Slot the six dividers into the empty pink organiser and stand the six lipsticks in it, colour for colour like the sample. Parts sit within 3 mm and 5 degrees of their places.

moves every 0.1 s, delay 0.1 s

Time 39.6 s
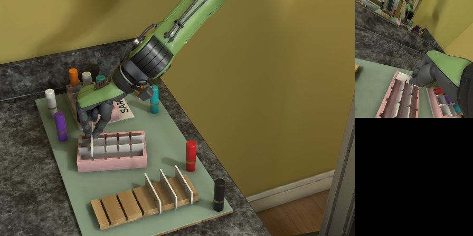C538 R455685475485599496401485500000t515541625i516554626m506544567r490541559e533610527

R500505499
R501503498499500500500
R500501499498500500500t502507498i501492497
R500501500498501500500
R501501501498501500500
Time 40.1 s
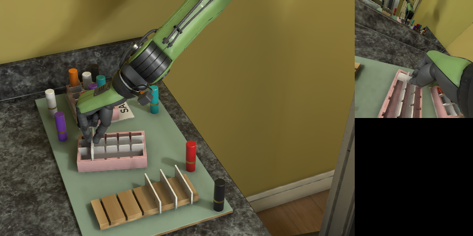C538 R455688475486599494401486500000t515541625i516554626m506544567r490541559e534612525

R501501500498500500500
R500501500498499500500
R499501500498500500500
R499501500
R499501500499500500500
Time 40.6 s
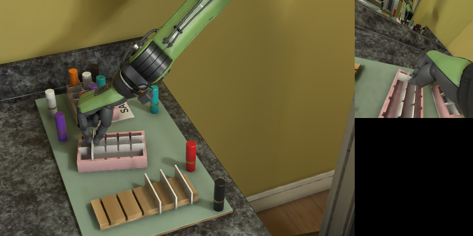C538 R455689475486599491401486501000t515540625i516554626m506544567r490541559e534611526

R500504501498500500500
R500507502
R500509501499500499500
R500509500
hold
